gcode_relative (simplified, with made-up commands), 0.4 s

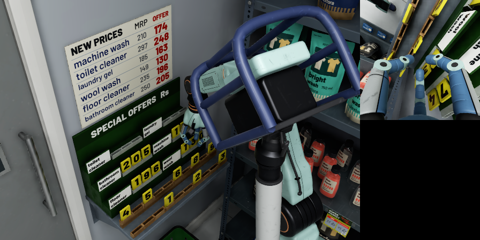R 429 -106 1004, 0 3 -100, 100 0 0, 26, tips 0 -21 147, 18 10 147, -18 10 147. Base. Camera -254 697 1954, 54 -56 -63, -73 -69 0

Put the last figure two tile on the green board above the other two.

G91 G1 X-49.0 Y46.0 Z-39.2 A-1.1 B0.2 C-0.4 S25.7
